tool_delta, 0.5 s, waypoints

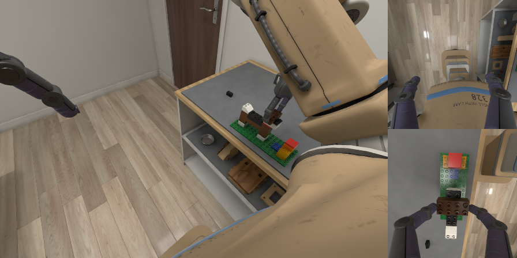R 271 371 402, 0 100 1, -77 1 -64, 60, tips 0 -38 145, 0 39 146. L -197 112 88, 0 100 0, 79 0 62, 126, tips 0 75 146, 0 -74 147. Base. Head -38 48. Camera 511, 0 74 67, 100 0 0

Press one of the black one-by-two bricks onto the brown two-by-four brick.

R470490480500500476518t500491500i500509500 L500499500 B500500500
